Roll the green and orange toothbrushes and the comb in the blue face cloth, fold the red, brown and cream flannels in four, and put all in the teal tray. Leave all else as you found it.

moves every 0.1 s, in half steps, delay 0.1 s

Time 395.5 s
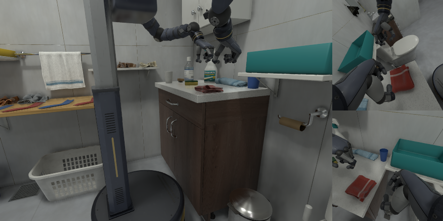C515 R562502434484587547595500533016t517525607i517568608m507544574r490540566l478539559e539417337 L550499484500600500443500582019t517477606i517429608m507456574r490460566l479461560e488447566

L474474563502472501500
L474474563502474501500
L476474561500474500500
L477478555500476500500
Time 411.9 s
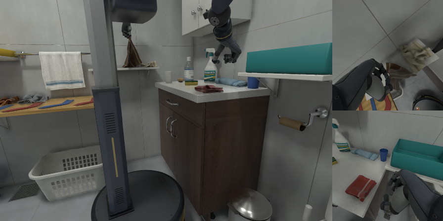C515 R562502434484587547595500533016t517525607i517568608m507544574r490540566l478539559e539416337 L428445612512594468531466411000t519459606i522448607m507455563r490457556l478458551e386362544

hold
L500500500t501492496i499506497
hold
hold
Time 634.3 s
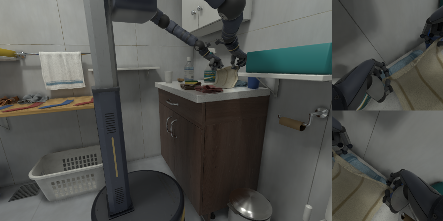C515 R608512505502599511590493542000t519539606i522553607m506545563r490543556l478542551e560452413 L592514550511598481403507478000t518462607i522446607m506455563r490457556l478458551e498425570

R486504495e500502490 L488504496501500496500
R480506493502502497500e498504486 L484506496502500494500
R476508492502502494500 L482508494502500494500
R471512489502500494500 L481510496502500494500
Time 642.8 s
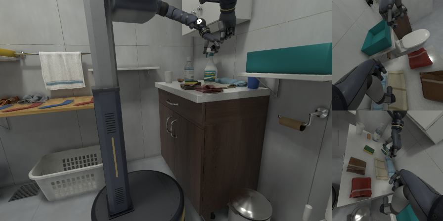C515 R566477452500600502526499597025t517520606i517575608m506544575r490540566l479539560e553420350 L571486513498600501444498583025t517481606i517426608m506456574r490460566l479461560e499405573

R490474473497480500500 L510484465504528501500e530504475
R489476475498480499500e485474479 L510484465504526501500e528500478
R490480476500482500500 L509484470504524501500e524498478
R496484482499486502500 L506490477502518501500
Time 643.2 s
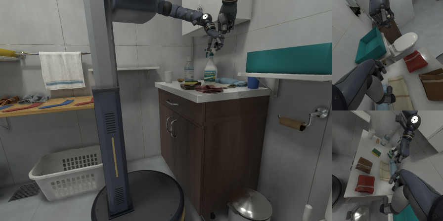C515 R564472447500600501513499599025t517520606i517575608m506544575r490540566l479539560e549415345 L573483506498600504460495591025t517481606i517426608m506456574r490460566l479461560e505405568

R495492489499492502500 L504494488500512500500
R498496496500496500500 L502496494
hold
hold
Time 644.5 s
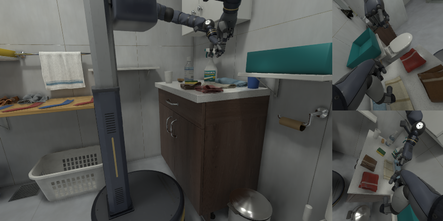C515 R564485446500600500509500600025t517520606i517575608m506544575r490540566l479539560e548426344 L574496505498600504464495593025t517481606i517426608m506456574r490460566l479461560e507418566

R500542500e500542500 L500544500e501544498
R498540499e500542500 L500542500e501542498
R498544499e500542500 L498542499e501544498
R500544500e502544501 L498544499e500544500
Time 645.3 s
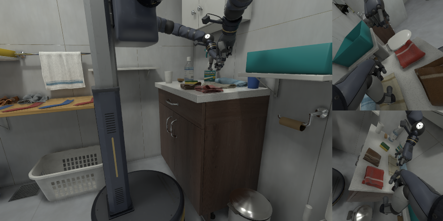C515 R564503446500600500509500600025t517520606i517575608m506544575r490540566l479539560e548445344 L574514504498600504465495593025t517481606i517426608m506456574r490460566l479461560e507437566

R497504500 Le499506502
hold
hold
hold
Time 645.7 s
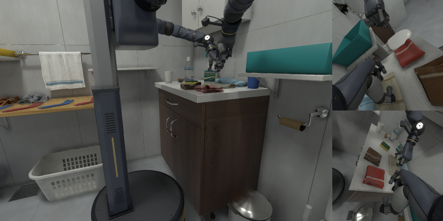C515 R564503446500600500509500600025t517520606i517575608m506544575r490540566l479539560e548446344 L573515505498600504464495593025t517481606i517426608m506456574r490460566l479461560e507438566

L504504498502502501500
L511508495
L519516491502502501500
L525522489503504500500
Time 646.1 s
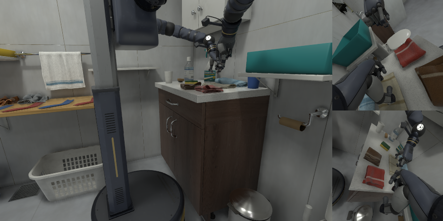C515 R564503446500600500509500600025t517520606i517575608m506544575r490540566l479539560e548446344 L577517503497600506466494594025t517481606i517426608m506456574r490460566l479461560e509439564

L532528486503506500500
L536532484503506500500
L536536484502506501500
L537536487503506500500
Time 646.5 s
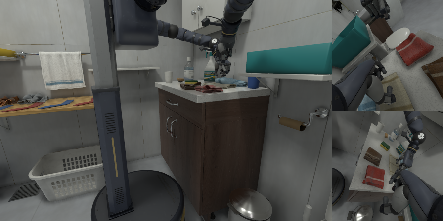C515 R564503446500600500509500600025t517520606i517575608m506544575r490540566l479539560e548446344 L584523501497600507470492595025t517481606i517426608m506456574r490460566l479461560e515446555

L533538489503506500500
R500500500 L530538489503506500500
L525536489503506500500
L521530491503506500500
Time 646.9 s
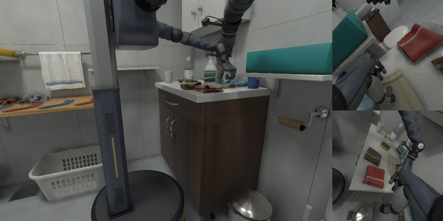C515 R564503446500600500509500600025t517520606i517575608m506544575r490540566l479539560e548446344 L590532498497600509475490596025t517481606i517426608m506456574r490460566l479461560e520454545

L514522495
L508514496
Le505498489
L500502500
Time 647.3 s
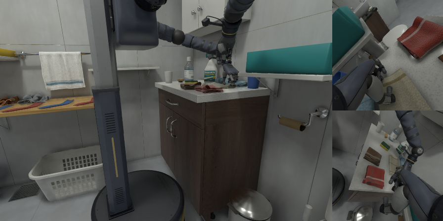C515 R564503446500600500509500600025t517520606i517575608m506544575r490540566l479539560e548446344 L592535497497599510476490597025t517481606i517426608m506456574r490460566l479461560e522456539

L500500503
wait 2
L500500500
L500502500
L500506500
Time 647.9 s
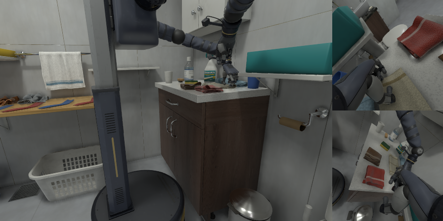C515 R564503446500600500509500600025t517520606i517575608m506544575r490540566l479539560e548446344 L593535498498599510476490597025t517481606i517426608m506456574r490460566l479461560e522456539

L500508500
L500510500
L500510500498502499500
L500510500
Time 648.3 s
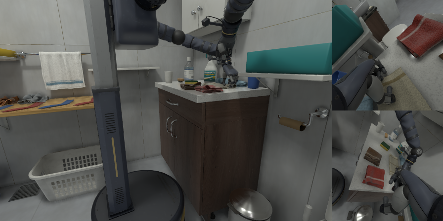C515 R564503446500600500509500600025t517520606i517575608m506544575r490540566l479539560e548446344 L593537498498599510476490597025t517481606i517426608m506456574r490460566l479461560e522458538

L500510500
L500508500
hold
hold
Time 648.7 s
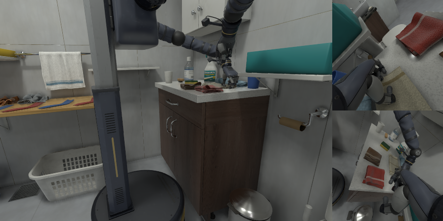C515 R564503446500600500509500600025t517520606i517575608m506544575r490540566l479539560e548446344 L593538497498600509477491597025t517481606i517426607m506456574r490460566l479461560e522459538

hold
hold
Li499499501
hold
Lt499499501
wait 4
Lt499500500
hold
hold
Lt500499500i500501500
L499506504t500496499i500504499m500500499r500500499l500500499
L498506506t501493499i501507498m500500497r500500497l501500497
L498504506t501491498i502509497
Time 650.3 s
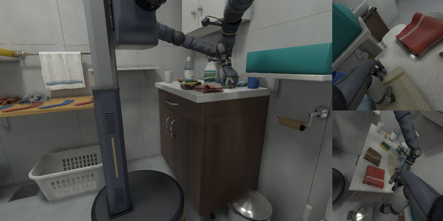C515 R564503446500600500509500600025t517520606i517575608m506544575r490540566l479539560e548446344 L593538498498600509477490597020t516478605i517430607m506456573r490460565l479461559e521459538

L499504504t501494499i501505499m500500497r500500497
L498504503t501492499i501506499m500500497r500500497l501500497
L498504503m500500497
L498506503t501494499i501505499m500500497r500500497
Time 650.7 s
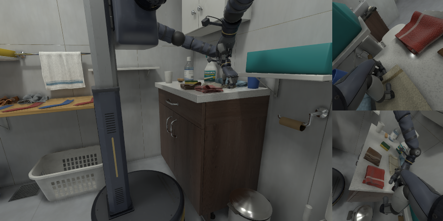C515 R564503446500600500509500600025t517520606i517575608m506544575r490540566l479539560e548446344 L593539499498600509477490597009t517471604i518437605m506456569r490460561l479461556e521459538

L498506503t501494499i501505499m500500497r500500497l500500498
L496504505t501494500i501505500m500500497l500500498
L496504505t501495500i500505500m500500497r500499498l500500498
L499504504t501496500m500500497l500499498
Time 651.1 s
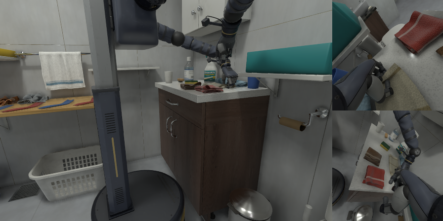C515 R564503446500600500509500600025t517520606i517575608m506544575r490540566l479539560e548446344 L592539500498600509477491597001t518465603i519442605m506456566r491460558l479461553e521459539

L498506506t500495499i500505499m500499498r499499499
L498506506t500496500r499499499
L498506506t501495499i501506498m500499499l500499499
L498506506t501494499r500499499
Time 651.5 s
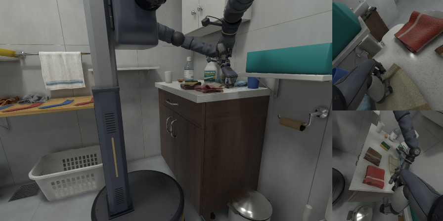C515 R564503446500600501509500600025t517520606i517575608m506544575r490540566l479539560e548446344 L592539500498600509477491597000t518462603i519443606m506455563r490459557l478459551e521459539

L498506506i501507498r500499499
Lr500498499l500499500
Lt501494498
Li501507497
Lt501493498
L498506506
hold
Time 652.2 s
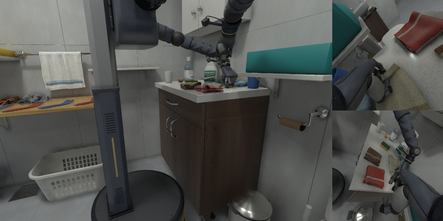C515 R564503446500600501509500600025t517520606i517575608m506544575r490540566l479539560e548446344 L592538501498600509477491597000t518462604i519443606m506455563r490457556l478458551e521459540

Li501508497
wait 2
L500502503
L499500504
L498496506
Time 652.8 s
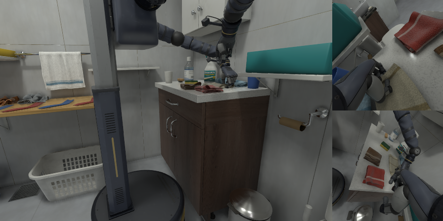C515 R564503446500600501509500600025t517520606i517575608m506544575r490540566l479539560e548446344 L592538501498600509477491597000t518462605i519443607m506455563r490457556l478458551e521459540

L498488506499498502500t501492497i502508496
L498482506
L498478506500498500500
L498476506t501492496i501509495
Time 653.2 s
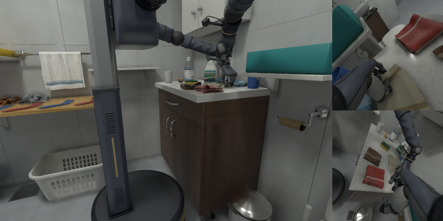C515 R564503446500600500509500600025t517520606i517575608m506544575r490540566l479539560e548446344 L592535502497600509476491597000t518461605i520444608m506455563r490457556l478458551e520457543

L497476508
L497478508
L499478509500498500500
L499480509
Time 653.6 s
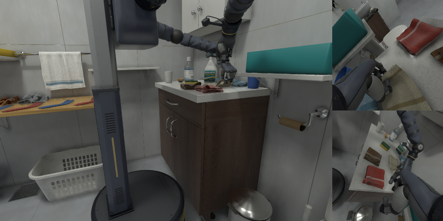C515 R564503446500600500509500600025t517520606i517575608m506544575r490540566l479539560e548446344 L591530504498600509475491596000t517461605i519444607m506455563r490457556l478458551e519454546

L497482508
L498488506499498502500
L500492503
hold
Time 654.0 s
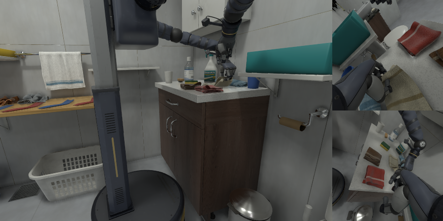C515 R564503446500600500509500600025t517520606i517575608m506544575r490540566l479539560e548446344 L591527505497600509474491596000t517461605i519444607m506455563r490457556l478458551e518452548

hold
hold
L498498503
L498496506498500499500
L496490512
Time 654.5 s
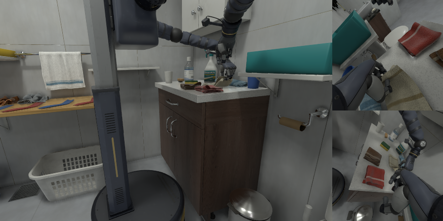C515 R564503446500600500509500600025t517520606i517575608m506544575r490540566l479539560e548446344 L591526505497600508474491596000t517461605i519444607m506455563r490457556l478458551e518452549

L494486515497502498500
L495482521e490486520
L492482524496500499500e489486522
L493482527494500498500
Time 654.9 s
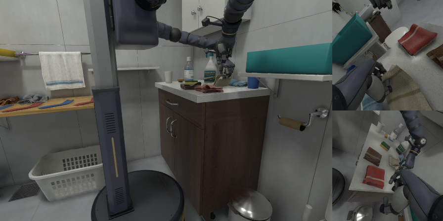C515 R564503446500600500509500600025t517520606i517575608m506544575r490540566l479539560e548446344 L590523510499600506474494596000t517461605i519444608m506455563r490457556l478458551e516450553

L493484527494500498500
L493488527494500498500
L492490529493500500500
L492492529493500500500
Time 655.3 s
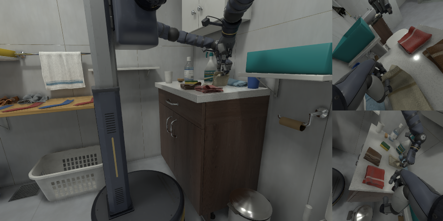C515 R564503446500600500509500600025t517520606i517575608m506544575r490540566l479539560e548446344 L588520516500600501474499597000t517461605i519444608m506455563r490457556l478458551e512450558

L491494530494500498500
L491498530494500498500
L491502530491500499500
L492504529491500499500
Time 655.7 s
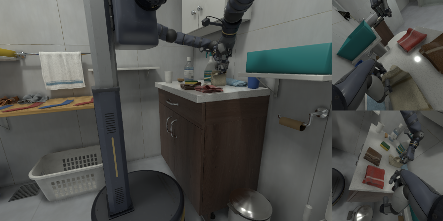C515 R564503446500600500509500600025t517520606i517575608m506544575r490540566l479539560e548446344 L586519522501600495475505597000t517461605i519444608m506455563r490457556l478458551e508452562

L492506531492500497500
L492510529494500498500e489508509
L492512529493500500500e491508506
L493514527493500500500
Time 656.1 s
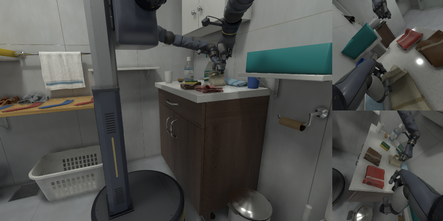C515 R564503446500600500509500600025t517520606i517575608m506544575r490540566l479539560e548446344 L585521527503600491475510596000t517461605i519444608m506455563r490457556l478458551e506454564

L492518524494500498500
L492518524492500497500
L492520524494500498500
L494522523494500498500
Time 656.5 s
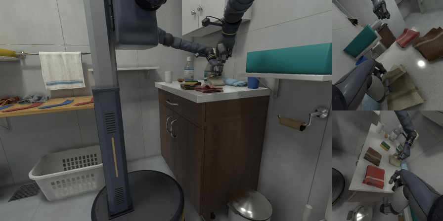C515 R564503446500600500509500600025t517520606i517575608m506544575r490540566l479539560e548446344 L583525533504599485475516595000t517461605i519444608m506455563r490457556l478458551e504458565

L493522520494500498500
L494522518496500499500
L496516516496500499500
L495512511
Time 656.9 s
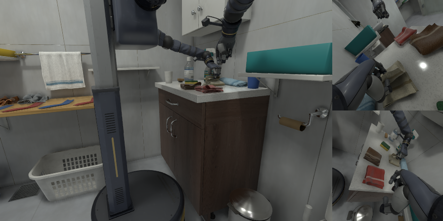C515 R564503446500600500509500600025t517520606i517575608m506544575r490540566l479539560e548446344 L582530537505598480475520595000t517461605i519444608m506455563r490457556l478458551e503462563

L498508506
hold
hold
hold
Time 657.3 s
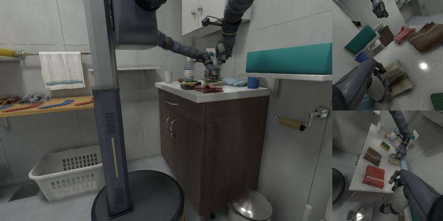C515 R564503446500600500509500600025t517520606i517575608m506544575r490540566l479539560e548446344 L581531538505598480475521595000t517461605i519444608m506455563r490457556l478458551e503463563

hold
L498496503
L498494506t501499499i501503497m500501503r500501502l500501501
L497496508500500497500t500510502i499491500m500502507r500501504l501501502
L497498508501498496500t499516501i497483500m500501507r500502508l501502507
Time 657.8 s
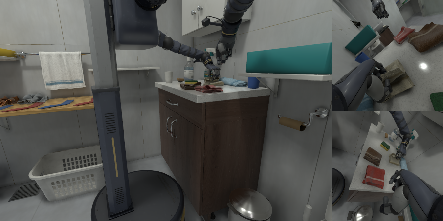C515 R564503446500600500509500600025t517520606i517575608m506544575r490540566l479539560e548446344 L581530539506598480475521595000t517462605i519443608m506456564r490458557l478459551e503462564

L497500508502498494500t499517502i497482500m500500506r500501505l501502505
L497500508504498495500i498490500m500500506l500501503
L498500506502498497500t500505500r500500502l500500502
L498500506501498496500l500500502
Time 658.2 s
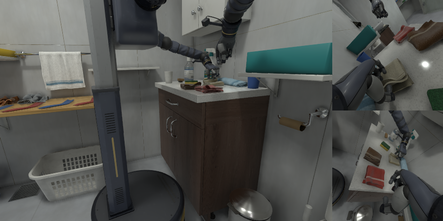C515 R564503446500600500509500600025t517520606i517575608m506544575r490540566l479539560e548446344 L581530541510598482474520595024t517480607i516425608m506457574r490459563l478461557e500462566

L497500508502498494500r500500502
L495500506502498494500l500500501
L495500506502498494500r500501501
L496500505502498497500e493492510
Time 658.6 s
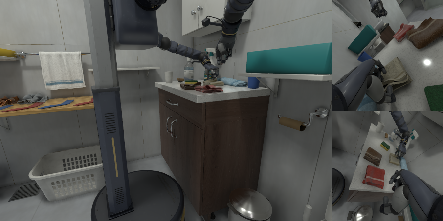C515 R564503446500600500509500600025t517520606i517575608m506544575r490540566l479539560e548446344 L580530542515598484474520594024t517480606i516425608m506457574r490459565l478461559e497462569

L498498506
L498496506501498498500
L496492509504496498500
L493486513507494497500
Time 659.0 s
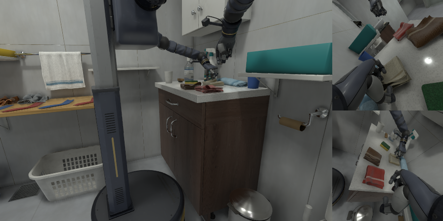C515 R564504446500600500509500600025t517520606i517575608m506544575r490540566l479539560e548446344 L580529544516598485472519594024t517480606i516425608m506457574r490460566l478461559e495460571

L491482513508494499500
L489480512507492500500
L489478509506492502500
L488476503506492502500
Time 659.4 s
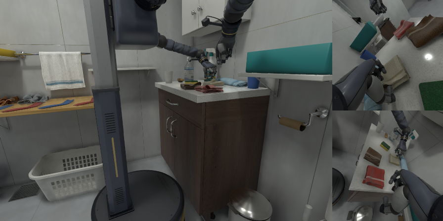C515 R564503446500600500509500600025t517520606i517575608m506544575r490540566l479539560e548446344 L577525547517598492467513593024t517480606i516425608m506457574r490460566l478461559e490456576

L487476498505492504500
L487476498506490505500
L485476497506490505500
L487474498505492504500e488468513
